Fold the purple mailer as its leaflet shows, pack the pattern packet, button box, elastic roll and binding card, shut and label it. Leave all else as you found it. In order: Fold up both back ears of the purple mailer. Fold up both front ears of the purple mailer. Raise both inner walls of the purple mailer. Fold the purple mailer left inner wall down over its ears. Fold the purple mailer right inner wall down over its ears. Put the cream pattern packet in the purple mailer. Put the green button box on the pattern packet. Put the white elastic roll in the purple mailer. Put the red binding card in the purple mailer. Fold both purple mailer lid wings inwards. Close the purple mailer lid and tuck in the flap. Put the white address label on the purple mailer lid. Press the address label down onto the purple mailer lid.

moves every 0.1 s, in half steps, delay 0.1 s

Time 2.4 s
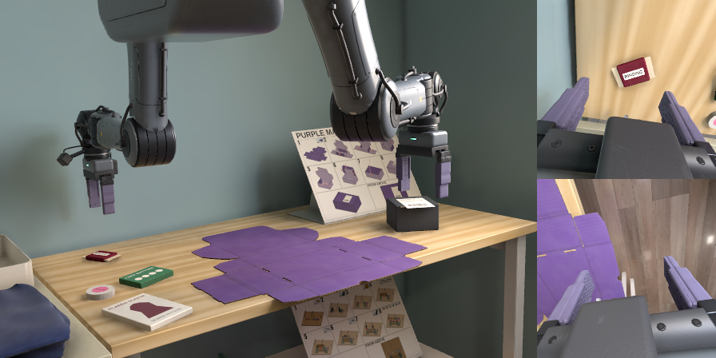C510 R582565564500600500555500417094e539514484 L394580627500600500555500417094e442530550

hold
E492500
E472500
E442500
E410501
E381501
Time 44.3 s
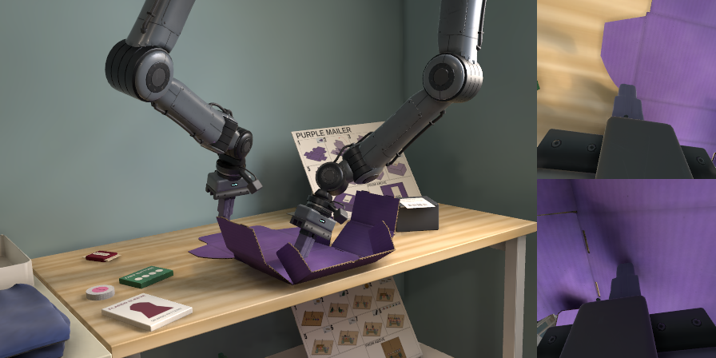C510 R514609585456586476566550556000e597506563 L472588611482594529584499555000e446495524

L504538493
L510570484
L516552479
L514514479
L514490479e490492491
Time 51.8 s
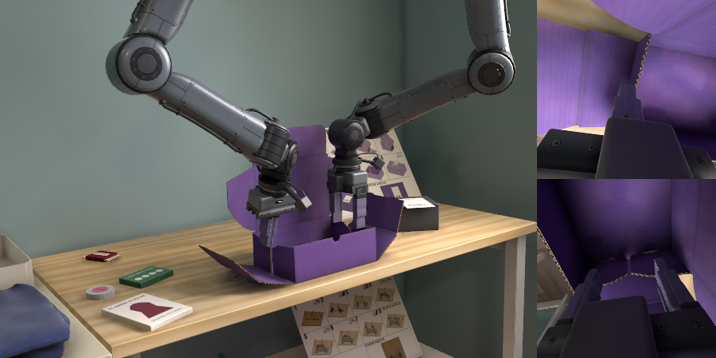C510 R547591605499600500445500584071e625502585 L497589573485594529584496555000e445492514

L411482461506500493500
L405500459504500493500
L404506457504500491500
L404508457506500491500
L404512457506500493500
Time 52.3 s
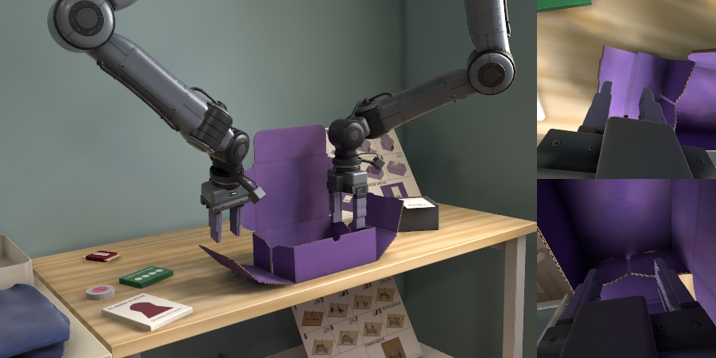C510 R547591605499600500445500584071e625502585 L474584563492594534583487555038e424472507

L411520461504500493500e463452509
L444550476
L482578498503500497500
L525562515503500495500
L546524530504500493500
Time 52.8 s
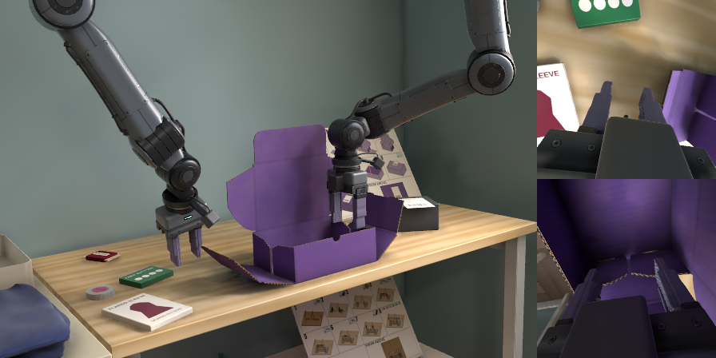C510 R547591605499600500445500584071e625502585 L457595555497593538582480554038e420467508

L562488540507500489500
L569462544509500488500
L569452546507500487500
L565454543504500491500
R501512496 L560462542502500499500e510516511
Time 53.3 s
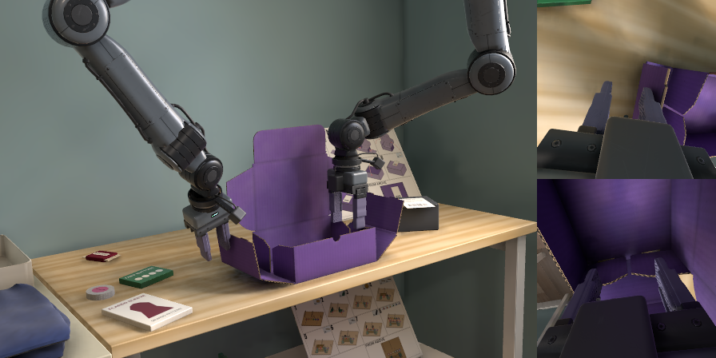C510 R547591605499600501445499584072e625502585 L473591566506590543579469553038e424472508

R501510496 L558472539499500504500
R501506496 L558486539497500503500
R501500496 L559496538497500503500
L551504534500500502500
L543508525
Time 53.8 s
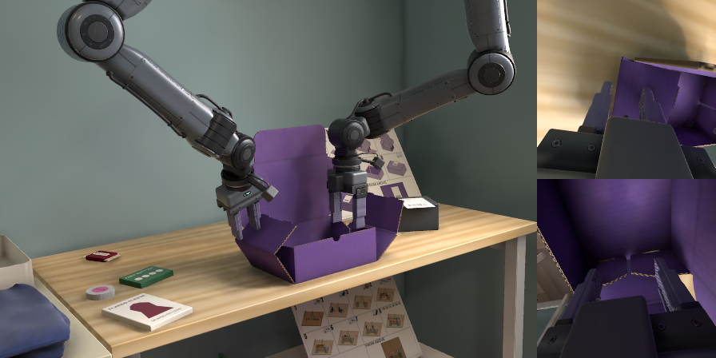C510 R547591604499600500445499584072e625502585 L489585577505590543580470553038e430480511

R500502500 L531512518497500503500
L523514514494500507500
L519518513490500516500
L516520510486500523500
L513526507483500525500e546540537
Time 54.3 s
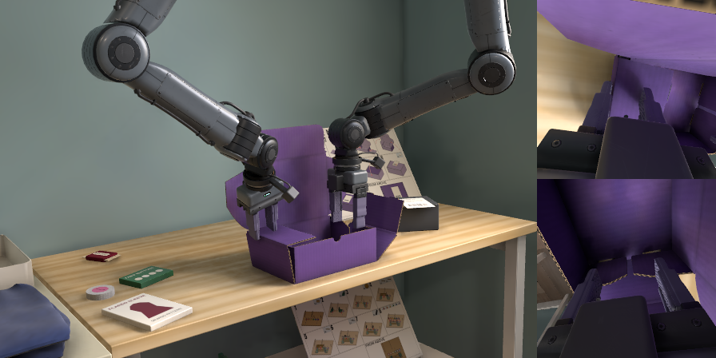C510 R547591604499600500445500584072e625502585 L497588582499592539581478554038e439489514

L509532504484500523500e544534540
L505536503487500517500
L502540500493500511500
L499544498497500505500
L500548500
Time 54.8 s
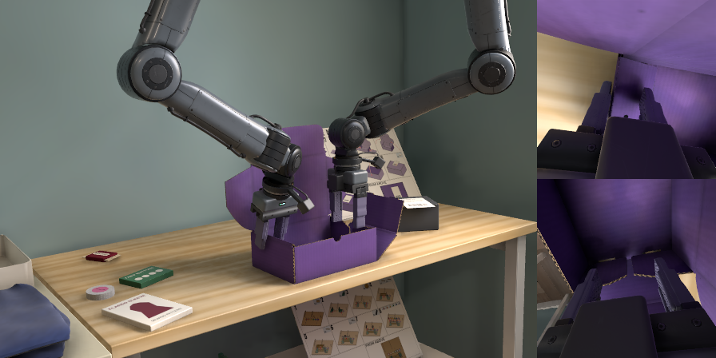C510 R547591604499600500445499584072e625502585 L499596584483594528583499555039e451497523

L495540503505500503500
L492532506509500504500
L493520504507500504500
L495510503
hold
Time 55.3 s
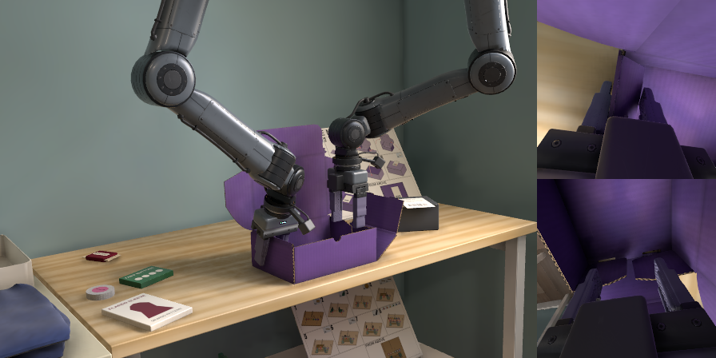C510 R547591604499600500445500584071e625502585 L499605585480593532583499555038e456499524

R500504498500500500500
L496504501500500502462
L490504498
L487504495
L484504492500498500500
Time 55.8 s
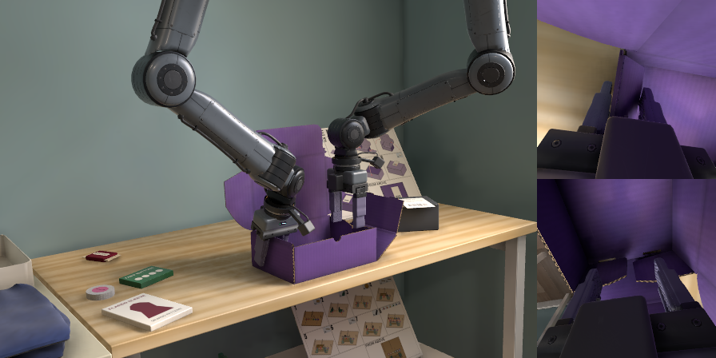C510 R547591604500600500445500584071e624502584 L498605584480593532584499555038e455499524

L484502492
R500502500 L493502496
hold
hold
L498510500500500502496
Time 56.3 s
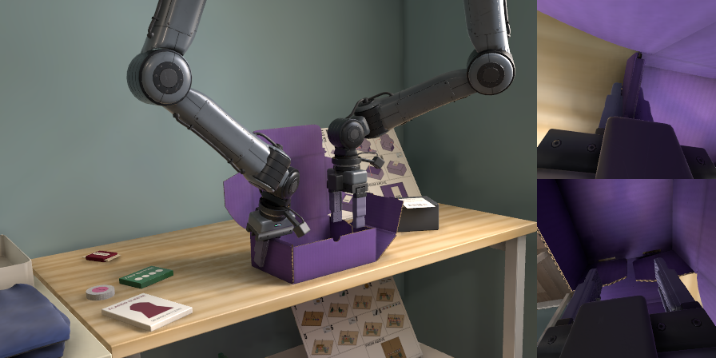C510 R547591604500600500445500584071e624502584 L496606583480593531583499555014e454499523

L500518500
L500524500500500500496
L500530500500500500505
L500536500
L500536502502500500505
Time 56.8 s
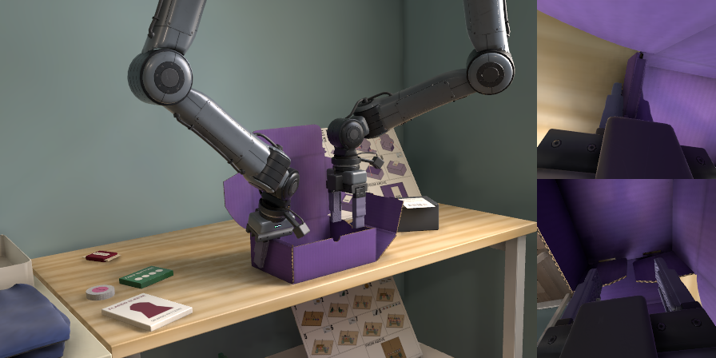C510 R547591604499600499445500584072e624502584 L496607583480593531583500555014e455499523

R504502501 L500532502
hold
hold
hold
hold
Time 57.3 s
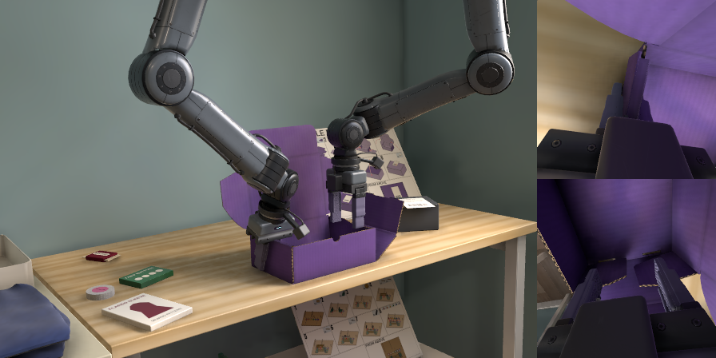C510 R547591604499600499445500584071e624502584 L496608583481594529583500555014e455499523

R504480501497514505467 L499516504e505506514
R506460501494530509500 L499504504
R504450501494536509500 L499502504
R501450502493536511500
R501452502493536511500
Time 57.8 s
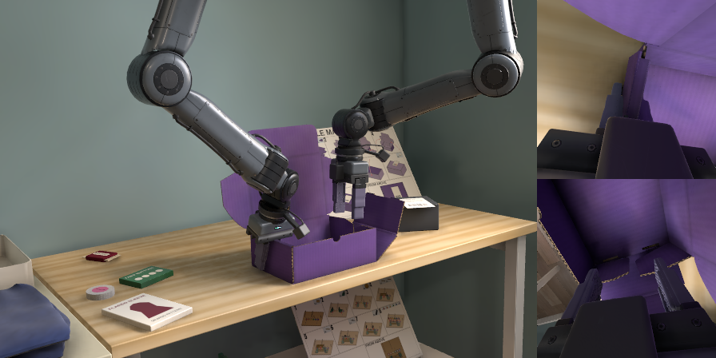C510 R548584604494600496461501592065e626503576 L496608583481594529584500555014e454499523

R505454503494534509500
R506460508494534509500
R511468513494536509500e481500454 L497504503
R518478517492536508500e483500463
R523486524492534508500e485500469
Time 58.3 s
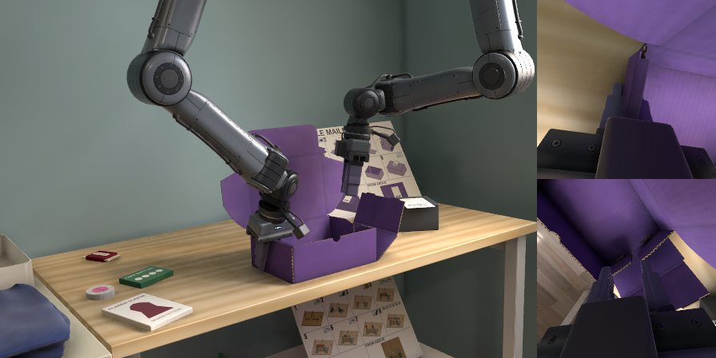C510 R550571606482598494497506600038e621504558 L496608583481594529584499555014e454499524

R528494530494534509500
R531498533494534509500
R533500533494536509500
R531500533493536511500
R532500535493534511500
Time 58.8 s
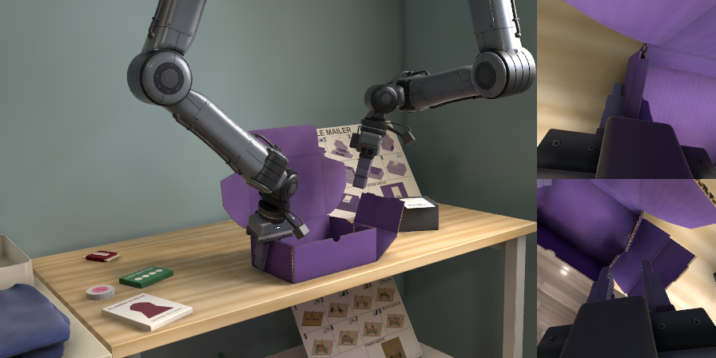C510 R558570615471596495530513595038e620503554 L496608583481594529584499555014e454499524

R534502537494534509500
R534502536494534509500
R535502534494534509500
R534502536494536509500
R532502535493536511500e507500506
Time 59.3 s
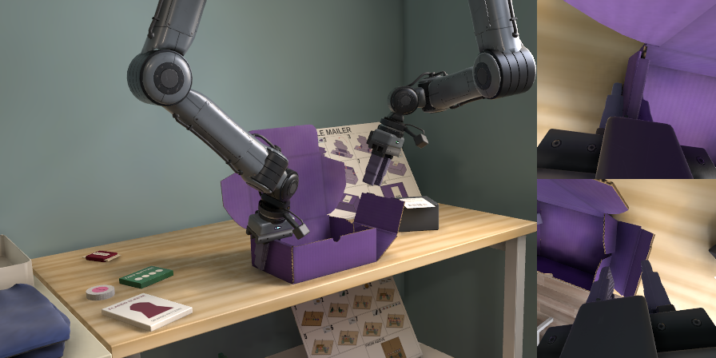C510 R566570623462593500555522581038e620503554 L496608583481594529584499555014e454499524

R532502535493534511500e520498511
R534506536494534509500
R527526532494532509500
R515552520494526507500
R497574505497514503500
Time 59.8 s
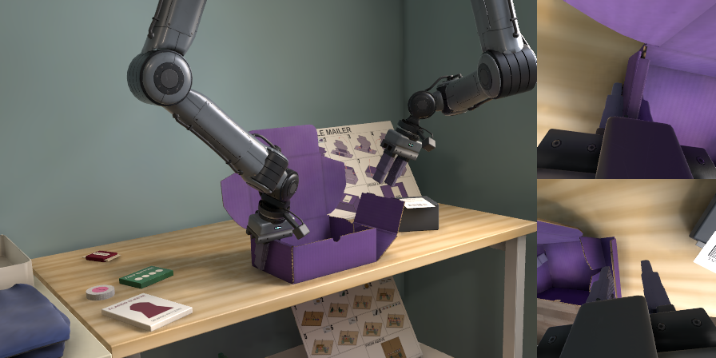C510 R575573633455589507575533557038e622503555 L496608583481594529584499555014e454499524

R477580486
R453554467502502499500
R437520455503500497500
R433494454503500495500
R440482460506500493500
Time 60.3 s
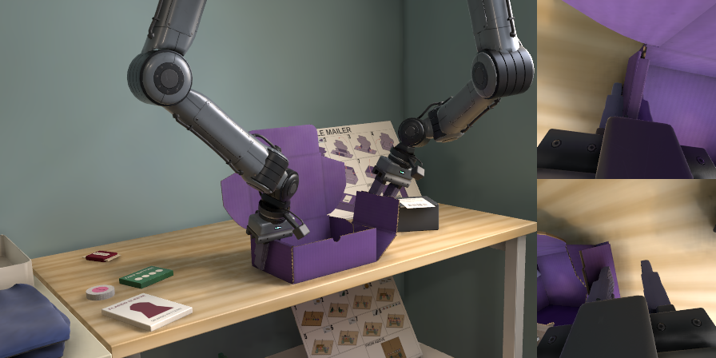C510 R566588628455589509578534552038e617503550 L496607583481594530584499555014e454499524

R442484461
R442494461
R449502464500500498500
R460508471
R470512478503500497500
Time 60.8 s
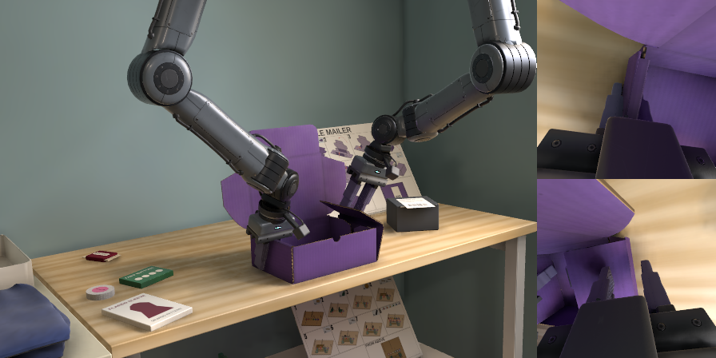C510 R550585617458590512580530552038e614501541 L496607583481594530584499555014e454499524

R477514484504500493500
R480516489510500484500
R484520490516500477500
R488526491517500475500
R493532494515500475500
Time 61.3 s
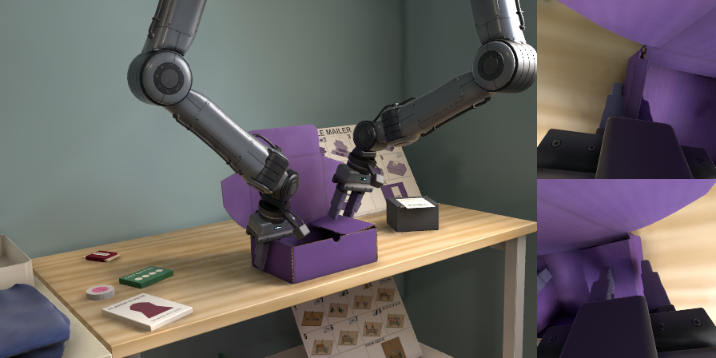C510 R543589613468593519582518554038e616501541 L496607583481593530584499555014e454499524

R499536498511500482500
R500540498507500489500
R500544498503500495500
R498546500502500499500
R495542503505500503500
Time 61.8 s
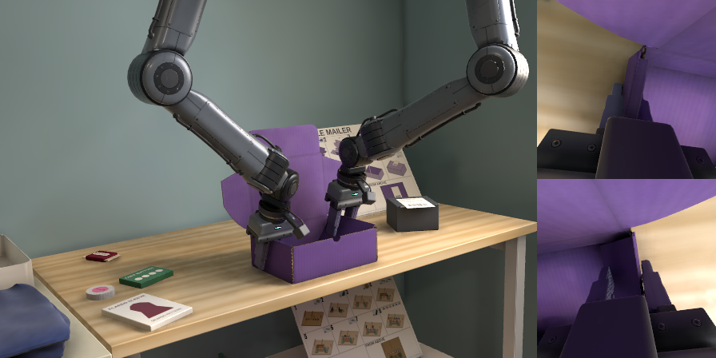C510 R543599613481594527584501555039e614503548 L496607583481593530584500555014e454499524

R494532509507500506500
R497520505505500505500
hold
R498506501500500500497
R498506501500500500490
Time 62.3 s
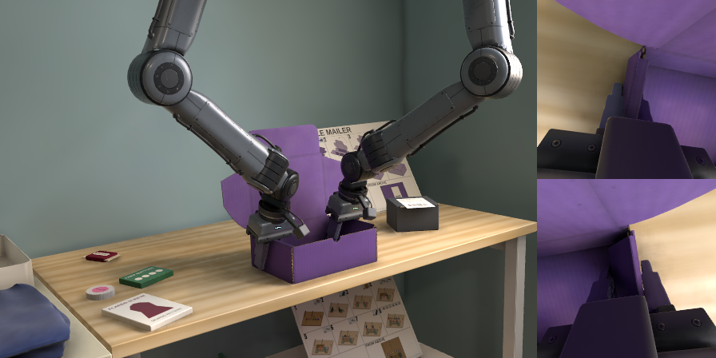C510 R542605613478593531583501555039e612504550 L496607583481593530583500555014e454499524

R500502502500500500497
hold
R494502499501498502504
hold
R496502499500500500500
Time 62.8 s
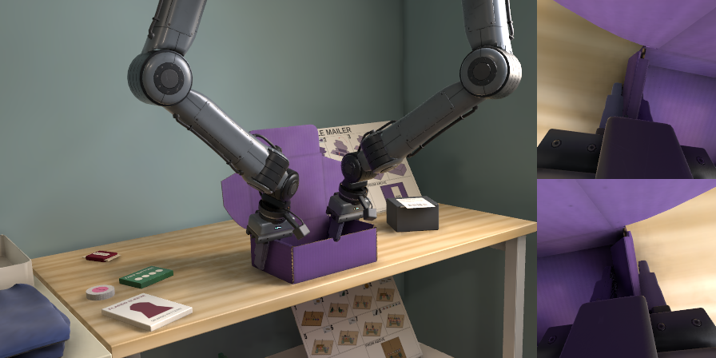C510 R542605614479593531584501555037e612504550 L496607583481593530583500555014e454499524

hold
hold
R500500500500500500500 L500500500500500500500
hold
hold
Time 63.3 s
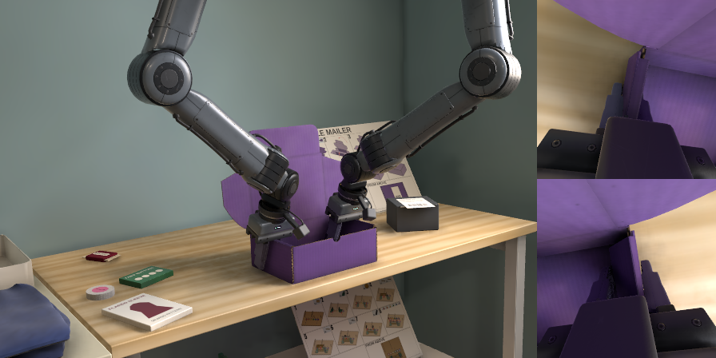C510 R542606613479593531583501555038e612504550 L496607583481594530584500555014e454499523

hold
hold
R507500506502500500490
R512502509502500500490
R515502512502500499490
R515502512
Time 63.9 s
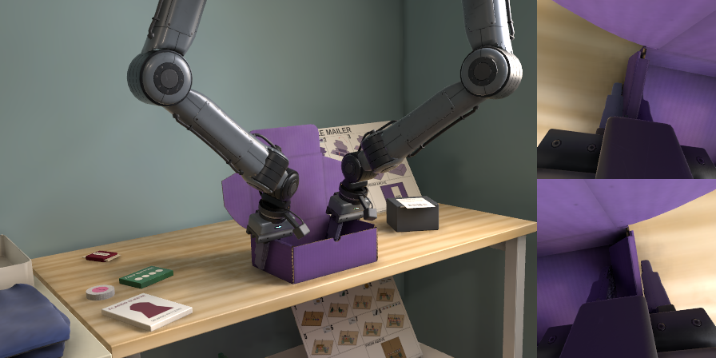C510 R543605614479593531583501555039e612504550 L496607583481594530584499555014e454499524

R512502511
R510502509500502500490
R508502508502502499490
R505502505502500499490
R503502503502500500490
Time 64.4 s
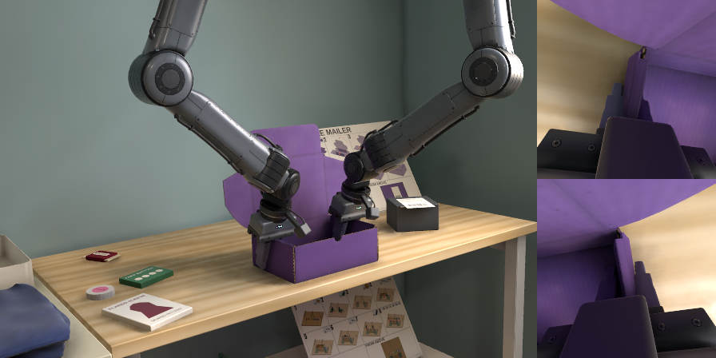C510 R544606615479593531584500555023e613504550 L497607583481594529583500555014e455499524

R503502503502500500490
R501500502502500499492
R502500500500500498492
R500500500500500500492
R500502500500500500493
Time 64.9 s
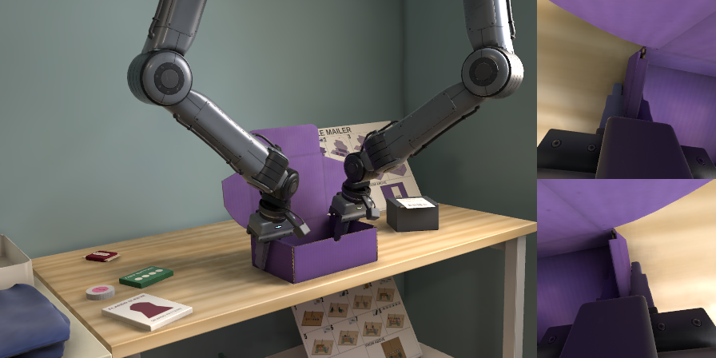C510 R545606616479593531584500555014e613504551 L496607583481594529583499555014e454499524

hold
R500500500500500500505
R500508500 L498504501503500503500
R500516500 L497506503505500505500
R500522500
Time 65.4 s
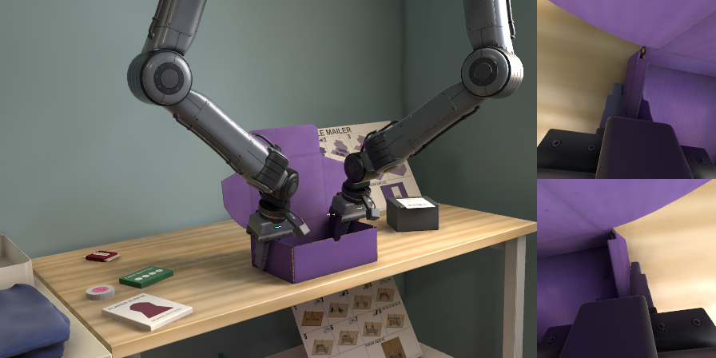C510 R545606616479593531584500555014e613504551 L496607583481594529583500555014e455499524

R500528500 L497506503507500504500
R500532500500498500500
R500536500 L498506501505500503500
R500536500
R500530500
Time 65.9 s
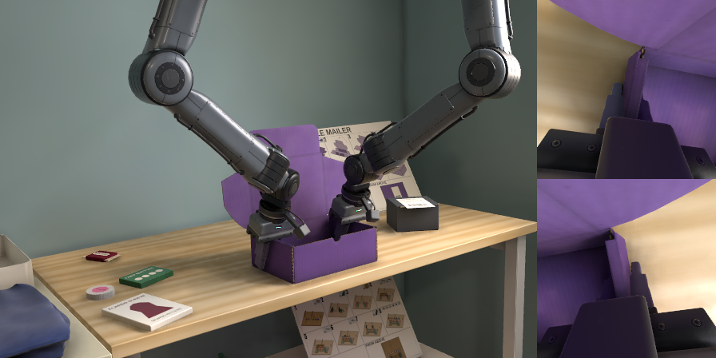C510 R545608616480593530584500555014e612504552 L496607583480593530583500555014e455499524

R500518500
R500504500
R500506502 L498510501
R500514502 L498518501
R500522502 L498524501
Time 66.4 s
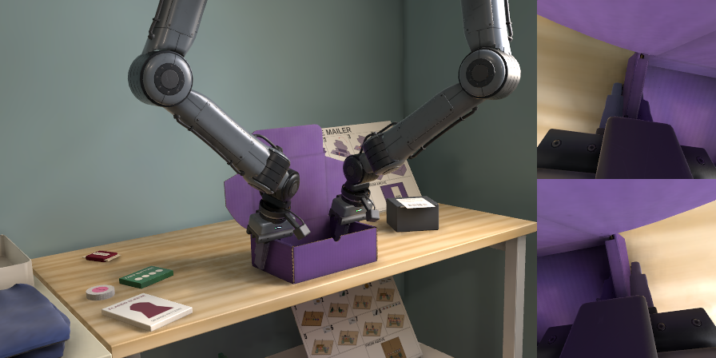C510 R545608615480594530584500555014e612504552 L496607583480593530583500555014e455499524

R500528502 L498530501
R500530502 L498532501
hold
L498530501
hold
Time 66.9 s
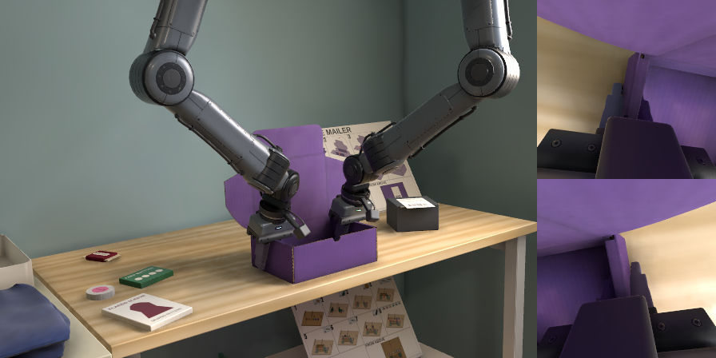C510 R545608615481593530584500555014e612504552 L496608583481594529583500555014e455499524

R500530502503500503518 L498528501505500503518
R500520502 L498518501
R500504502 L497502503
R500494502 L497494503
R500490502 L497490503
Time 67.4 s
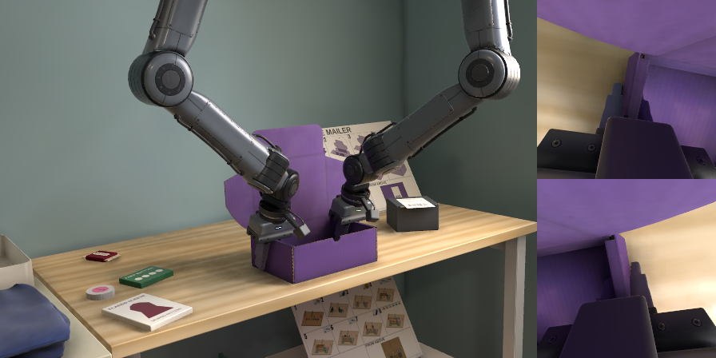C510 R545608615481594529584500555014e612504551 L496608583481594529583500555018e455499523

R498492501 L500494502505500503500
hold
L500500502
R500502500
hold
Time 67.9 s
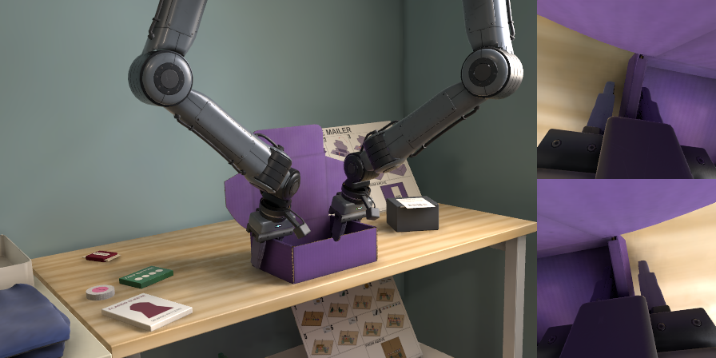C510 R545606616480593531584500555032e613504551 L496606583479593532583500555032e455499524

hold
hold
R500494500 L502494500
R500454498 L502454499
R506416493499500498500 L504416493497500497500e452478492
R517412473488500491500 L516412471488500491500
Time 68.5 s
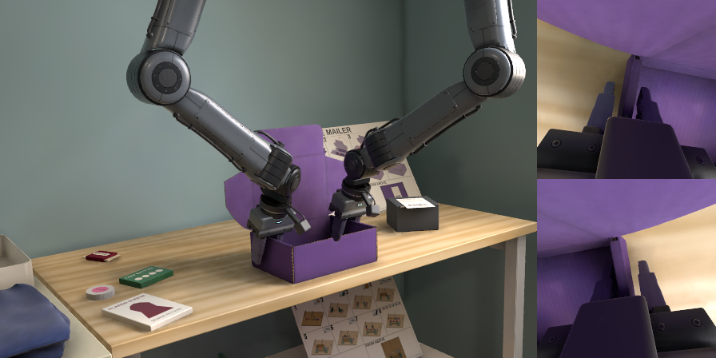C510 R545601616479593531584500555032e615503549 L496601583479592532583500555032e453498523

R528424454477500486500 L530424454477500486500
R540440438469500482500 L542440439469500482500
R542454439470500480500 L542454440472500481500
R525476459481500487500 L524474463483500487500
R508494485
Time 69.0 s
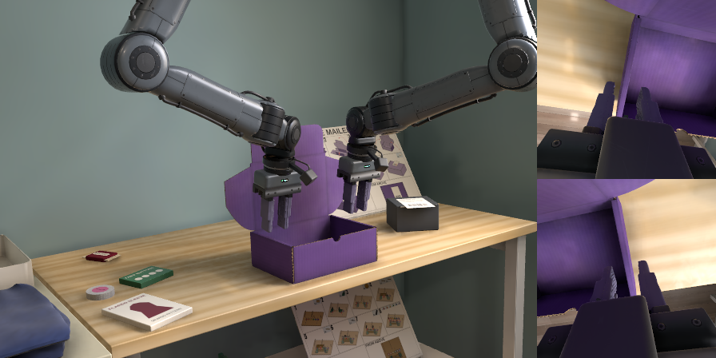C510 R553582604492599512584500555032e624500544 L504582571492599512583500555032e447492511

L500500502
hold
hold
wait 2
R500502502
hold
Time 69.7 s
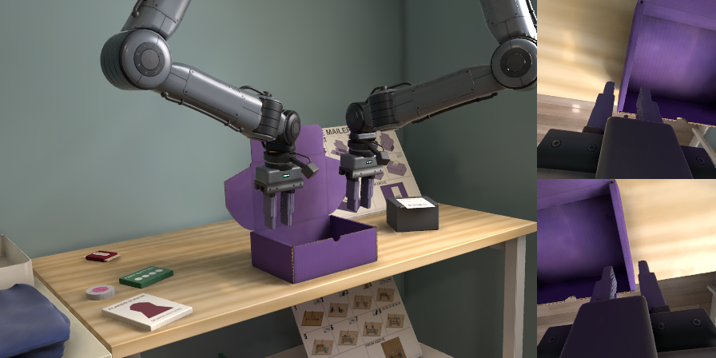C510 R554581602494599509584500555032e624500544 L505581570494599510583500555032e448491508

hold
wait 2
B500502504
B499505512
B497508521
L499500498 B496511530
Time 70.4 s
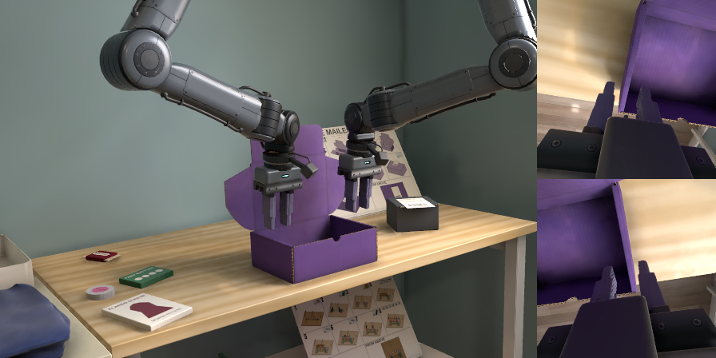C510 R552581602494599509583500556032e623500545 L504581569494599510583500556032e447491506

B495514538
B494517545
B493520552
B492522559
B491524565
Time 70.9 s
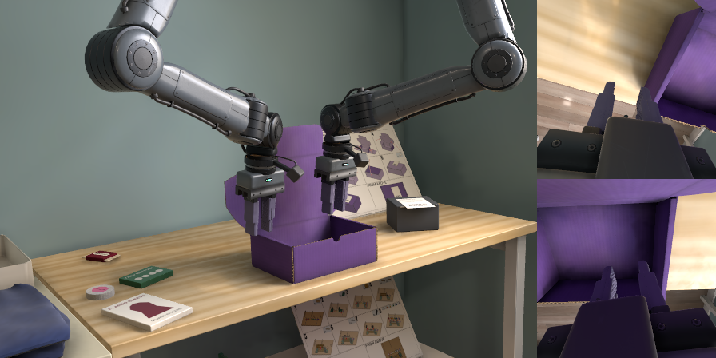C510 R536581597492599508573500568032e615500552 L493581556492599508573500568032e447491486

B490525569
B490527573
B489528577
B489529579
B488530580
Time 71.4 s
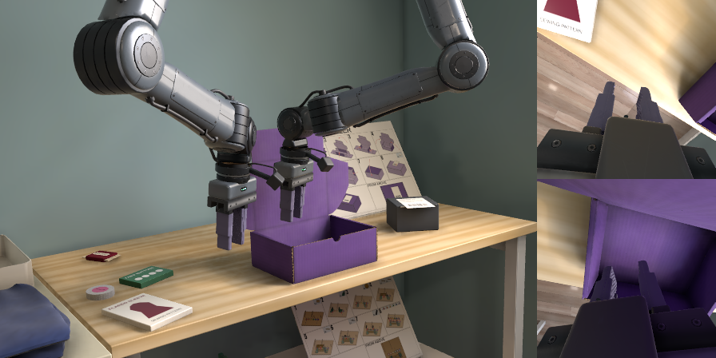C510 R510581582490599506552500585032e598500560 L480581532491599506552500586032e454491452

B488530581
R501500499 B488529580
B489529579
B489528577
B490527574
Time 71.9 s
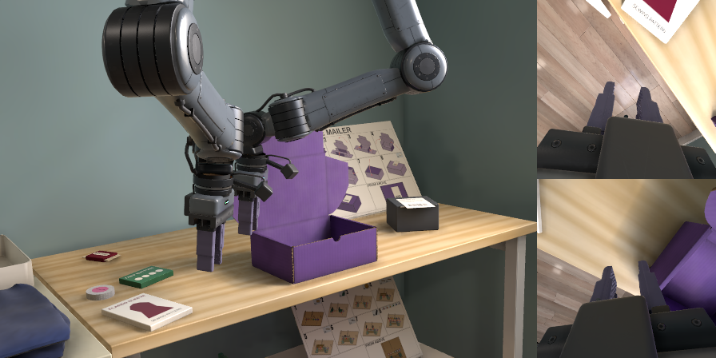C510 R485581555489599502521500598032e573500564 L473581498489599503520500598032e478491411

B490525569
B491524563
B492522558
B493519552
B494516545
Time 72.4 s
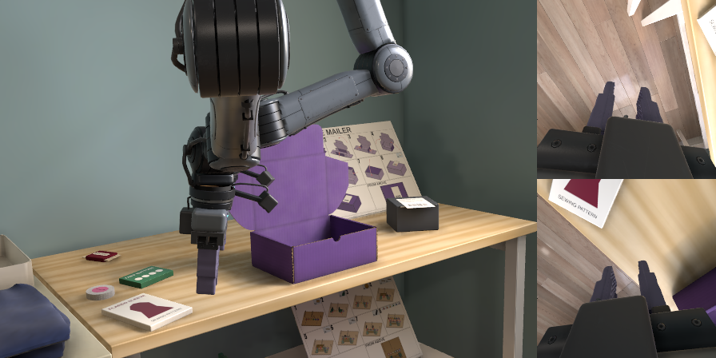C510 R474581532489599500498500600032e560500562 L475581474489599500498500600032e497491393

B496514537
B497511529
B497508521
B498505513
hold
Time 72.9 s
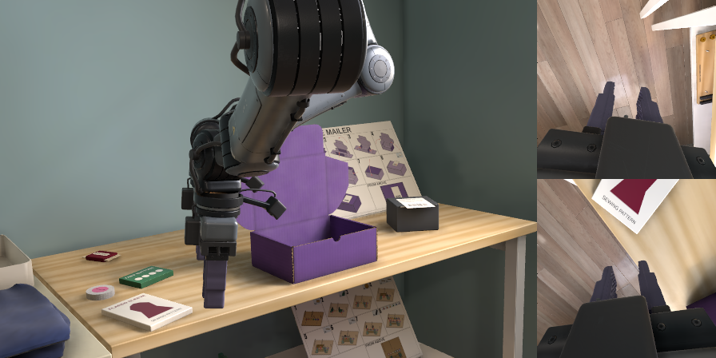C510 R470581519489599498485500599032e551500559 L479581461489599499484500599032e511491383

hold
hold
hold
hold
hold
R462502517502486498468 L485502539500516498536
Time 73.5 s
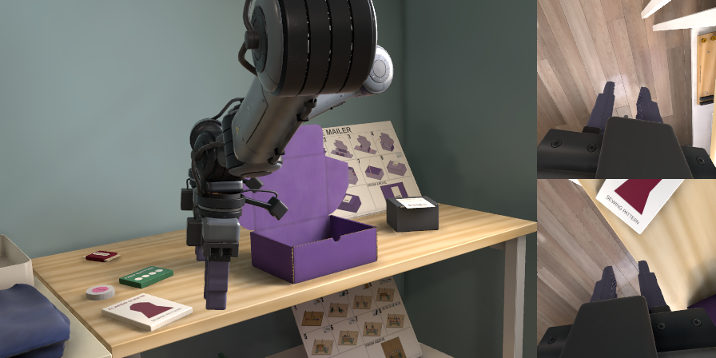C510 R469581518489599498484500599032e551500559 L479581460489599498484500599032e512491383

R427502533501472496500 L469502578499530496500
R406500545504468497500 L456500599499536496500
R413502539503468495500 L463502594497536494500
R415504537501468496500 L467504591497536494500
R413504539502468498500 L463506592499536494500
